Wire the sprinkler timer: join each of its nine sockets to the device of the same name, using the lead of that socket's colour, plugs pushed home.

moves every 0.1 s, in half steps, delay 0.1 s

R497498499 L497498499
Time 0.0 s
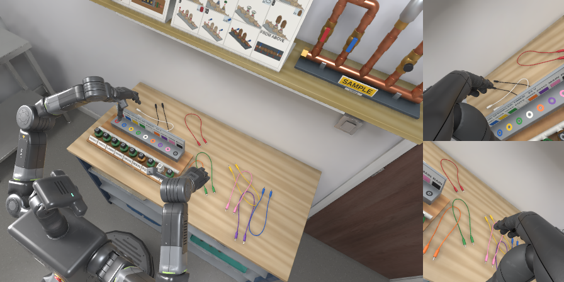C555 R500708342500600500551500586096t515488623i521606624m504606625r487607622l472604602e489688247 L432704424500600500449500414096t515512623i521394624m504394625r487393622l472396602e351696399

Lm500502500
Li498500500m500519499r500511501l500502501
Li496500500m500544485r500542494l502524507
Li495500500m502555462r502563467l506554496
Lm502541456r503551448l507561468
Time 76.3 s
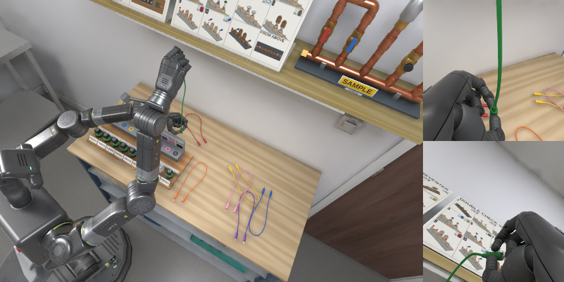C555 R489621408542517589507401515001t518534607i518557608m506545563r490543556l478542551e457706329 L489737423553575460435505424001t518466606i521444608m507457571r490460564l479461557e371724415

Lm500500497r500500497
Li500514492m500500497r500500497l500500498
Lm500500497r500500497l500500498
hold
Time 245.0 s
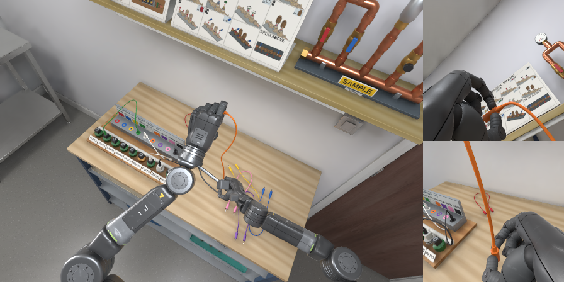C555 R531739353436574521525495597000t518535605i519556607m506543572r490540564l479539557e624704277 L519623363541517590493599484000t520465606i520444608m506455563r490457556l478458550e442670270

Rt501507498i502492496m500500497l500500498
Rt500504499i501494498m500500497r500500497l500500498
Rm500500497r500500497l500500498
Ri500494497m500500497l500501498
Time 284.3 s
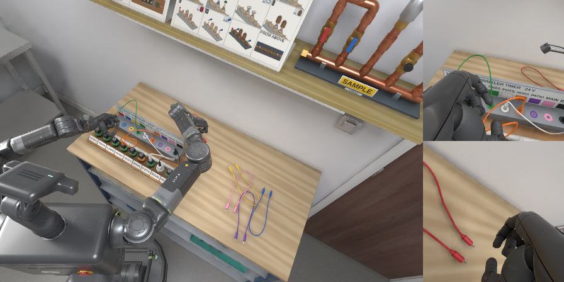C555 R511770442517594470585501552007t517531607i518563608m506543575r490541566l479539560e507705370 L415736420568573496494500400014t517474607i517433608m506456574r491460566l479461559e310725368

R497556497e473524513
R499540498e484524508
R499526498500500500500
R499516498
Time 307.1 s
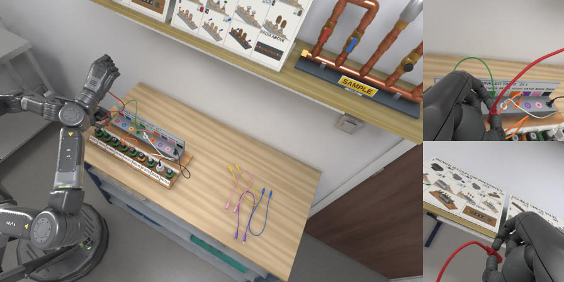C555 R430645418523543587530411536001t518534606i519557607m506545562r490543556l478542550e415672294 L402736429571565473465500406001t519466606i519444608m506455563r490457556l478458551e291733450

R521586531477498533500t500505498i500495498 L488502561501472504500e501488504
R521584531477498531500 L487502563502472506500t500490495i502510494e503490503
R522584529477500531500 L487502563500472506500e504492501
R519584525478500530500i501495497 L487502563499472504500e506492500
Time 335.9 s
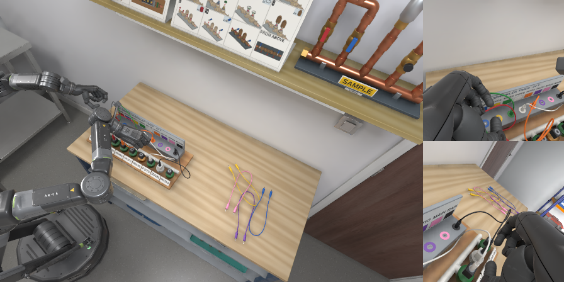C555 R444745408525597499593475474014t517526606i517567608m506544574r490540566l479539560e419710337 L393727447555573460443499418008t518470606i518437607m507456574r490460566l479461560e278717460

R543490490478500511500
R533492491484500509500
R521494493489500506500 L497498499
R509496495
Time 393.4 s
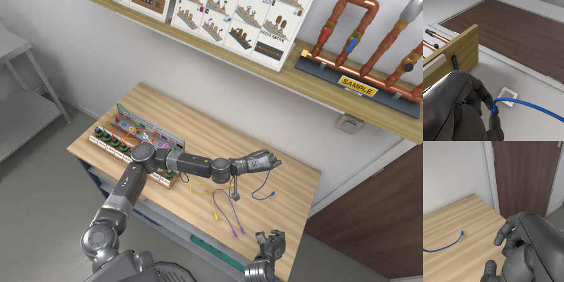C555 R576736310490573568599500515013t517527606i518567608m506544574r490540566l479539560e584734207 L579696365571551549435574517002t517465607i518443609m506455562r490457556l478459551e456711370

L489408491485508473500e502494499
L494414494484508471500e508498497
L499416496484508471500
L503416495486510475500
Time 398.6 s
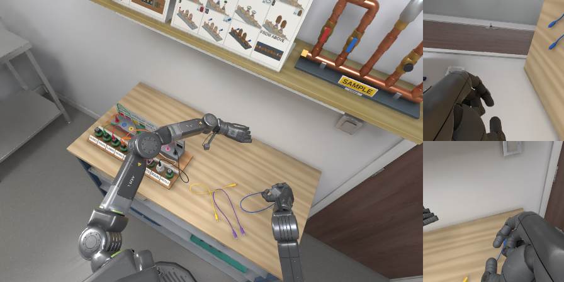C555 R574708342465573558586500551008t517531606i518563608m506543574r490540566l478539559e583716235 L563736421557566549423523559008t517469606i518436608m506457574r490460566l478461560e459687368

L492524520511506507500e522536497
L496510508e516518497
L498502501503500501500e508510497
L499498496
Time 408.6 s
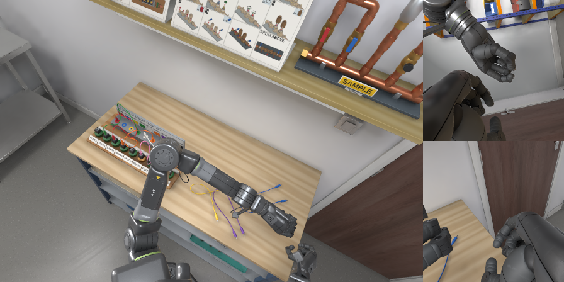C555 R602736298487573567598500518008t517531606i518563608m506543574r490540566l478539559e575760210 L596720316585547523468513594008t517469606i518436608m506457574r490460566l478461560e480674355

L552468500513508468500e540518501
L556466505513506464500e542520501
L559464512517502461500e544522500
L558462517518498460500e544524500
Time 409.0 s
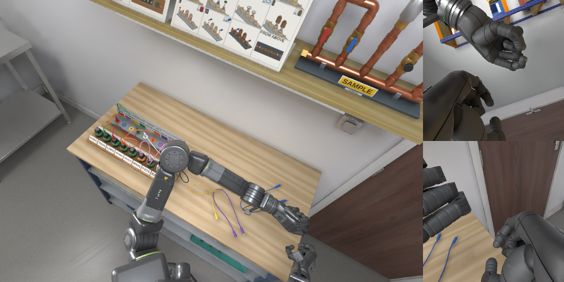C555 R602736298487573567598500518008t517531606i518563608m506543574r490540566l478539559e575760210 L608713316594526520476510597008t517469606i518436608m506457574r490460566l478461560e487678355

L558462523518492458500e544528500
L557462532520488458500e546532500
L554462541522482457500e546536500
L550456549522474457500e544536498
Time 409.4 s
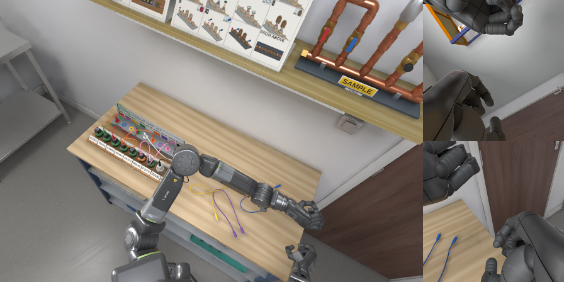C555 R602736298487573567598500518008t517531606i518563608m506543574r490540566l478539559e575760210 L621705322596496526474505596008t517469606i518436608m506457574r490460566l478461560e497683355

L542456558518468460500e542540501
L535450568513460464500e538538500
L524448580506454468500e532534500
L513446590498450475500e528536503
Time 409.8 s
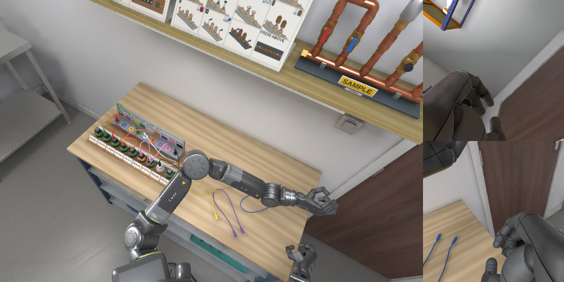C555 R602736298487573567598500518008t517531606i518563608m506543574r490540566l478539559e575760210 L630695335583466544455503589008t517469606i518436608m506457574r490460566l478461560e505691355

L502448601489448485500e519532506
L492460610482446496500e513530508
L486476610478448505500e511530509
L480496606475452513500e511530509
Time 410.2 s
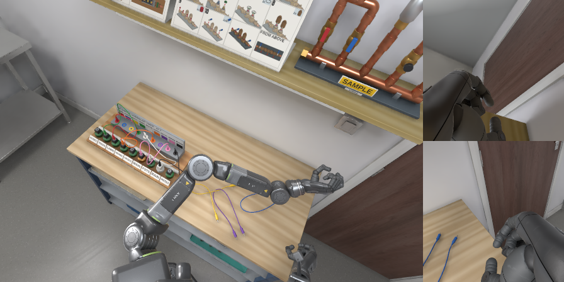C555 R602736298487573567598500518008t517531606i518563608m506543574r490540566l478539559e575760210 L631685357557462573426515566008t517469606i518436608m506457574r490460566l478461560e509697356

L477516602471456520500e509528508
L475532597470462529500e511528507
L475548584470472535500e506532511
L476556569468480538500e507530508
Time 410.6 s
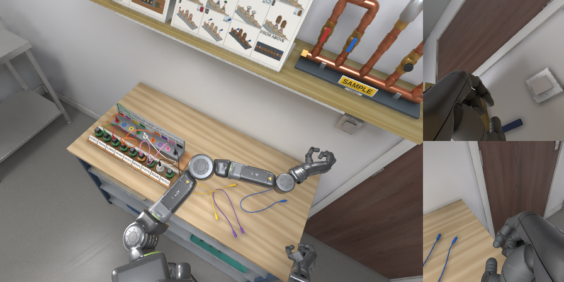C555 R602736298487573567598500518008t517531606i518563608m506543574r490540566l478539559e575760210 L626689380534485593408513536008t517469606i518436608m506457574r490460566l478461560e510703358

L476566556467488540500e504526507
L478570543465496541500e508528506
L480570530464506539500e507528508
L482568516466514537500e504522507
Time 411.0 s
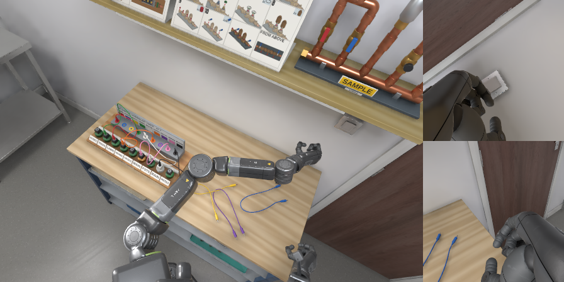C555 R602736298487573567598500518008t517531606i518563608m506543574r490540566l478539559e575760210 L622703393525515596404493526008t517469606i518436608m506457574r490460566l478461560e511709360

L486566502466520532500e504524505
L489556493467526528500e503524503
L491550486470530523500e501524504
L492540482471532516500e506520504
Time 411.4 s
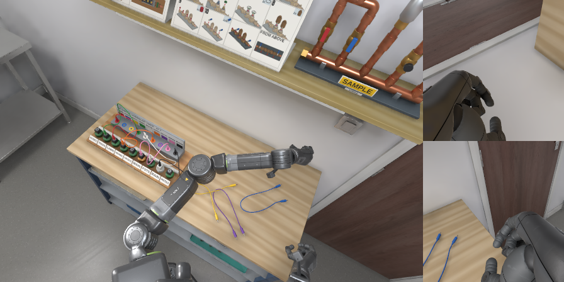C555 R602736298487573567598500518008t517531606i518563608m506543574r490540566l478539559e575760210 L619719394530544585412479542008t517469606i518436608m506457574r490460566l478461560e511714362

L493534479474534511500
L495524478477534506500
L494514477477532501500
L494510475480532498500
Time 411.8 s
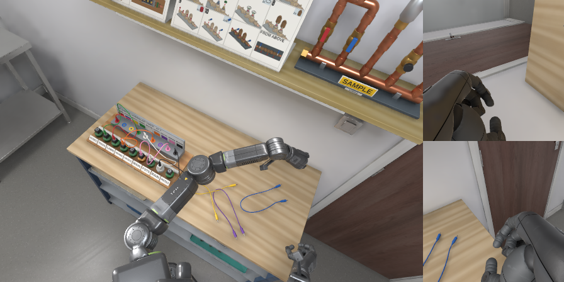C555 R602736298487573567598500518008t517531606i518563608m506543574r490540566l478539559e575760210 L619727390543561566426482565008t517469606i518436608m506457574r490460566l478461560e511718363

L497504478484530495500
L498500480485526492500
L496496482487522492500
L496494487489520491500
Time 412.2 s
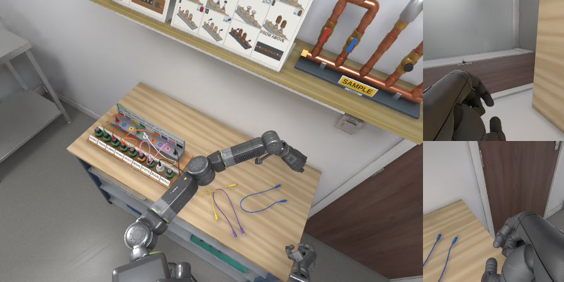C555 R602736298487573567598500518008t517531606i518563608m506543574r490540566l478539559e575760210 L619729385557567547442493581008t517469606i518436608m506457574r490460566l478461560e511721364

L496492489491516490500e500502500
L498492488491512492500
L497494491494508494500
L497498492497508497500
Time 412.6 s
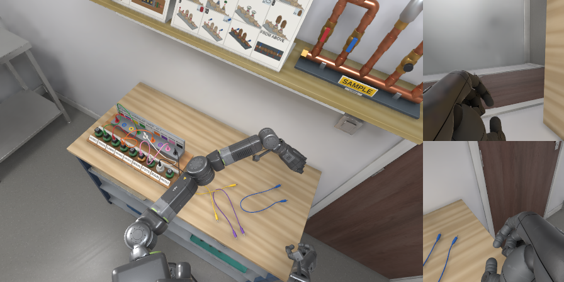C555 R602736298487573567598500518008t517531606i518563608m506543574r490540566l478539559e575760210 L619728383566566534452503588008t517469606i518436608m506457574r490460566l478461560e510722365

L497496497499504498500
L499494496
hold
hold
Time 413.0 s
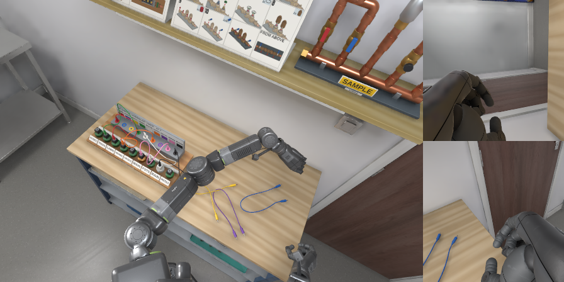C555 R602736298487573567598500518008t517531606i518563608m506543574r490540566l478539559e575760210 L619728382569566531455505589008t517469606i518436608m506457574r490460566l478461560e510723365

hold
L497508497
L497522497
L497544497
L499564496
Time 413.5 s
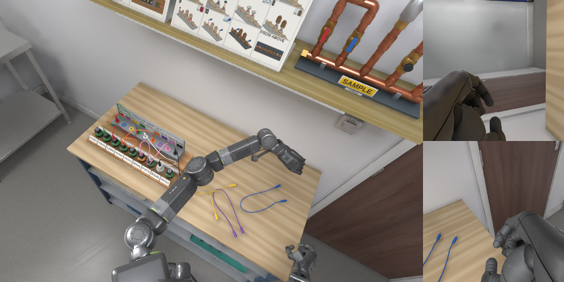C555 R602736298487573567598500518008t517531606i518563608m506543574r490540566l478539559e575760210 L619731382569566531455505589008t517469606i518436608m506457574r490460566l478461560e510725365

L499582496
L499592496e481552513
L499598496e482552510
L497598499e487552504
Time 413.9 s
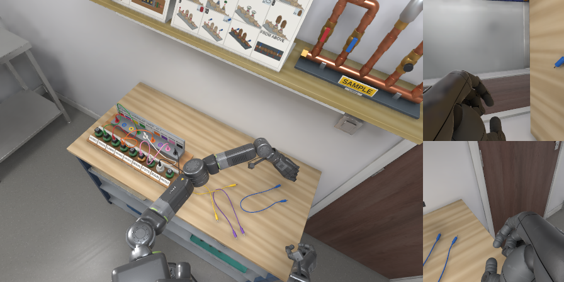C555 R602736298487573567598500518008t517531606i518563608m506543574r490540566l478539559e575760210 L619749382568566531454505589008t517469606i518436608m506457574r490460566l478461560e506735368

L499596496e491552499
L497594497e492550496
L497588497e496546495
L499582496e499542492
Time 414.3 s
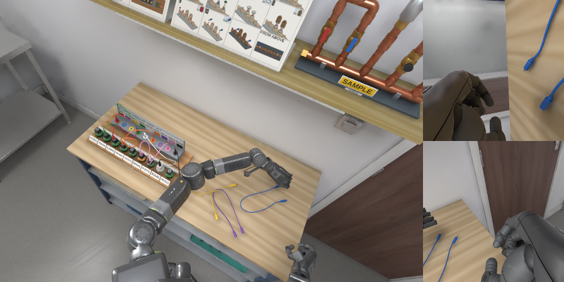C555 R602736298487573567598500518008t517531606i518563608m506543574r490540566l478539559e575760210 L619770382569566531455505589008t517469606i518436608m506457574r490460566l478461560e503745369

L499566496e503534491
L499548496e503524491
L499528498e503514491
L499518496e504510494
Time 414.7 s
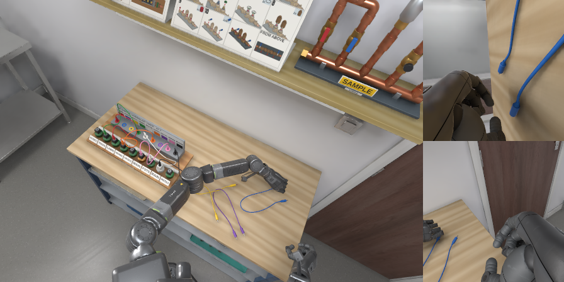C555 R602736298487573567598500518008t517531606i518563608m506543574r490540566l478539559e575760210 L619783382569566531455505589008t517469606i518436608m506457574r490460566l478461560e503752368

Le503504497
hold
hold
hold
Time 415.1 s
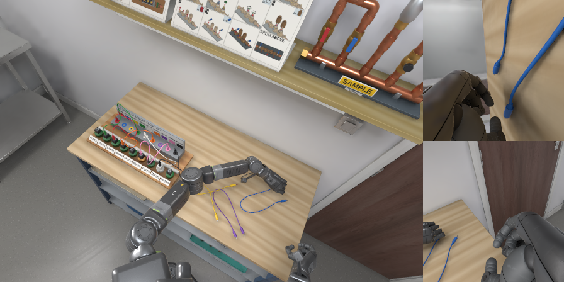C555 R602736298487573567598500518008t517531606i518563608m506543574r490540566l478539559e575760210 L619785382569566531455505589008t517469606i518436608m506457574r490460566l478461560e503754368

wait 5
L497500499499502498500
L497506497
L497514497500502500500
L497516497
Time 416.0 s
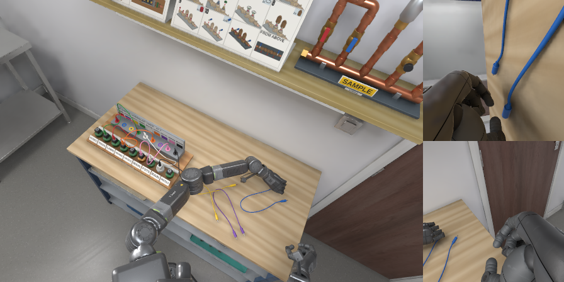C555 R602736298487573567598500518008t517531606i518563608m506543574r490540566l478539559e575760210 L618786382569565530456506589008t517469606i518436608m506457574r490460566l478461560e503754367

L497516499502502499500
L497512499
L499508498500500500500
L499506496
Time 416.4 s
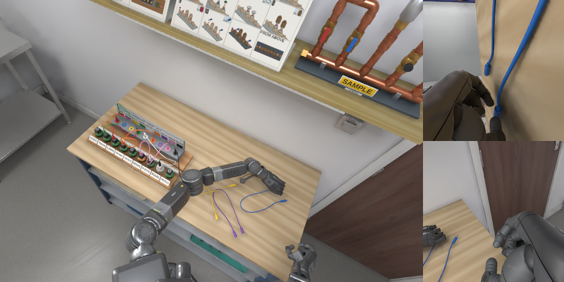C555 R602736298487573567598500518008t517531606i518563608m506543574r490540566l478539559e575760210 L618789382570565530457505590008t517469606i518436608m506457574r490460566l478461560e503756367

hold
hold
hold
L496500499500498500500t500495500i500505500
L493502498500494500500
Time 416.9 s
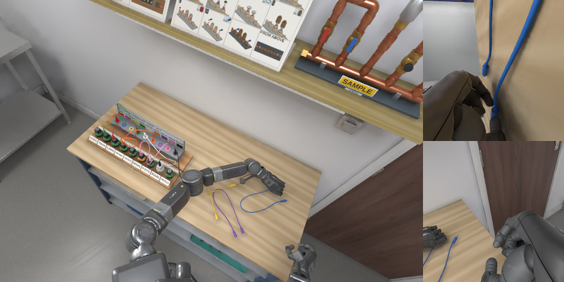C555 R602736298487573567598500518008t517531606i518563608m506543574r490540566l478539559e575760210 L618790382570565530456505590008t517469606i518436608m506457574r490460566l478461560e503756366

hold
Li501505499
Lt500502500i500501499
Lt501500499i501504498m500500499r500500499l501500499
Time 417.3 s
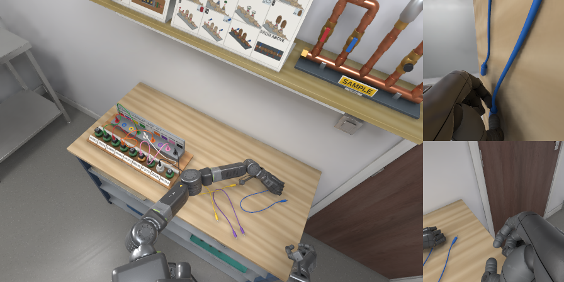C555 R602736298487573567598500518008t517531606i518563608m506543574r490540566l478539559e575760210 L618791382569565532454505589001t517465606i518440608m506457574r490460566l478461560e502757367

Lt501496497i501506496m500500497r500500497l501500497
Lt502493496i502508496
Rt500499500i500501500 Lt501494497i501506497m500500497r500500497
Rt500497500i500503500 L497492499t501496499i501505499m500500497r500500497l501500498
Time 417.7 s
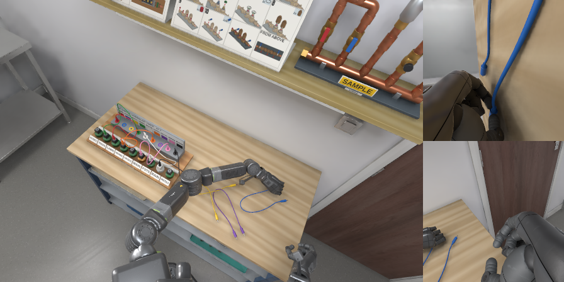C555 R602736298487573567598500518008t517531606i518563608m506543574r490540566l478539559e575760210 L618791382569565532454505589001t517465605i519442607m507457571r490460564l479461557e502757367

Rt500497500 L497488499m500500497l501499498
L499476498i501505498m500500497r500500497l500500498
L501464496t501494498i501506497m500500497r500500497l500500498
L497448491497496499500
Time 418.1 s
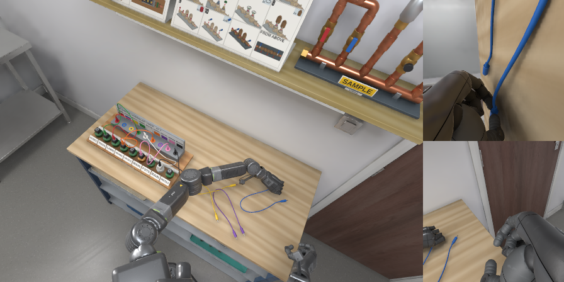C555 R602736298487573567598500518012t517528606i518566608m506543574r490540566l478539559e575760210 L618789382569566531454506589001t518465606i519443608m507457568r490460561l479460555e502756367

L493434485494494496500m500500497r500499497l500499498
L491418480489490493500e477472520
L489410472482488491500e473470521
L487402468479488488500m500499498r500499499l500499499e471470522
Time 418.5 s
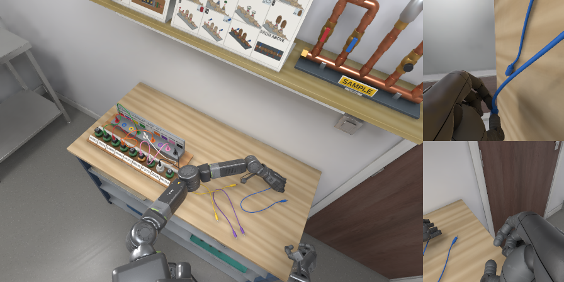C555 R602736298487573567598500518012t517528606i518566608m506543574r490540566l478539559e575760210 L617777380569565532451510586001t518465606i519443608m507457564r490460558l478460552e498752371

L486400465479486488500e473474520
L486394465479486486500e476472516
L486396465477488487500m500499500r499499499l500499499e479470513
L486398465477488487500
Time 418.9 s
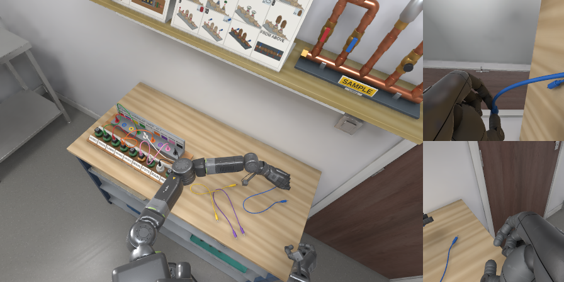C555 R602736298487573567598500518012t517528606i518566608m506543574r490540566l478539559e575760210 L614756373572564529444527578001t518465606i519443608m507456563r490459557l478459552e492746375

L486398463477488487500
L486396463479488486500
L486398465479490486500
L486398465478490484500
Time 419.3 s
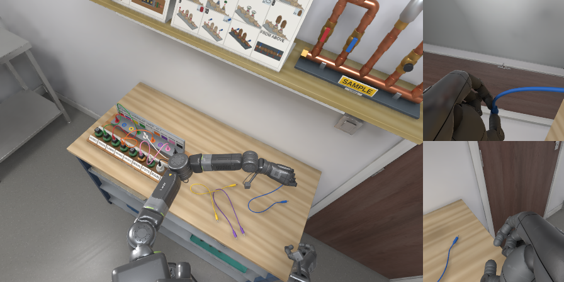C555 R602736298487573567598500518012t517528606i518566608m506543574r490540566l478539559e575760210 L612735366575561525441545567001t518465606i519443608m507455563r490458556l478458551e489739377

L486398465476490485500e496472501
L486396463476490485500e502470499
L486396463478492484500e508472497
L486400463478494484500
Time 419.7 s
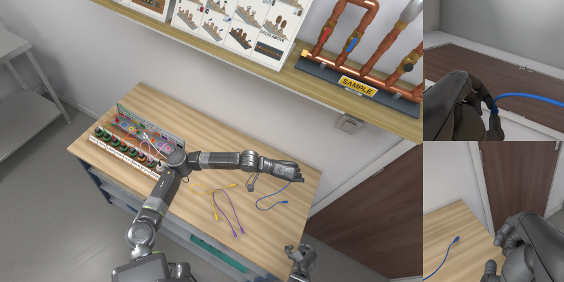C555 R602736298487573567598500518012t517528606i518566608m506543574r490540566l478539559e575760210 L609714360580556521443561554001t518465606i519443608m507455563r490458556l478458551e488733378

L486398465478494484500
L487400466478494484500
L487400466477494482500
L489406472477494482500
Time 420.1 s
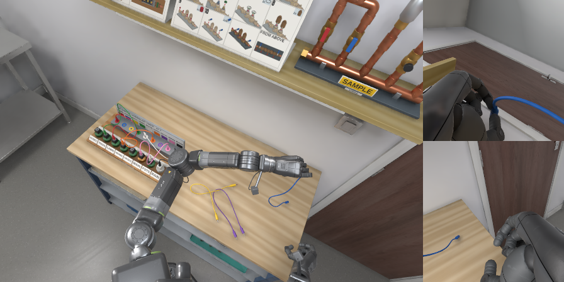C555 R602736298487573567598500518012t517528606i518566608m506543574r490540566l478539559e575760210 L607694353585550516448575541001t518465606i519443608m507455563r490458556l478458551e491729376

L491408478476494478500
L494412487476494478500
L496416493476496478500
R503498503500498500500 L499408496479498482500e528478482
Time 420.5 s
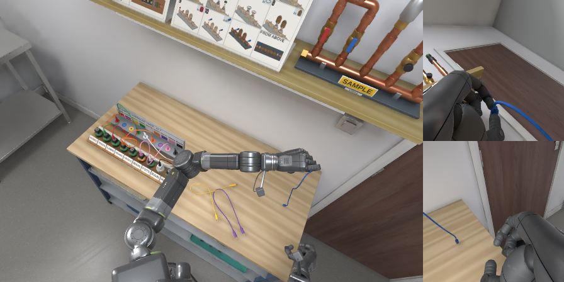C555 R602736298487573567598500518012t517528606i518566608m506543574r490540566l478539559e575760210 L605675349591540512458587525001t518465606i519443608m507455563r490458556l478458551e497727374

R511498513502494499500e504488499 L499402496484498482500
R518498530502488499500e508474497 L498394494486500484500
R527496544502482499500e508464506 L498392494487500485500t500494497r500499500
R521500558500482500500e508460518 L499394496487500487500
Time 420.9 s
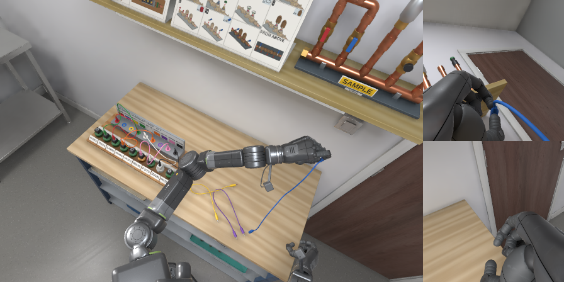C555 R604736302485573566597500522012t517528606i518566608m506543574r490540566l478539559e576758210 L605654348595530508469594512001t518465606i519443608m507455563r490458556l478458551e503720369

R512498568500486500500e501464535 L499392496487500487500
R495496569502492499500e495476548 L499402496489500487500t501494497
R482496567 L496410495491500486500t501492496i501507496
R480498553 L497432497492500490500t501491495i501508496
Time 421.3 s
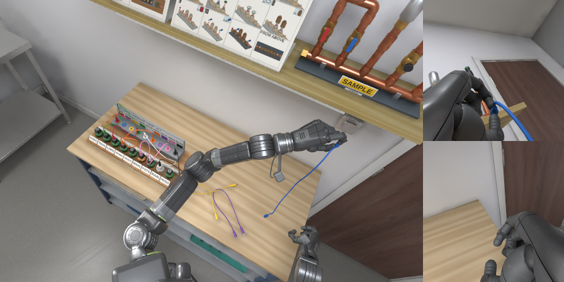C555 R607736315477573564595500533012t517528606i518566608m506543574r490540566l478539559e576751216 L606633348597522505477597504001t517465606i519443608m507455563r490457556l478458551e509708362

R483498537 L497452497496500493500i501509496
R491498518 L499474496t501492496i501508496
R496496506 Lt501494497i501506497
hold
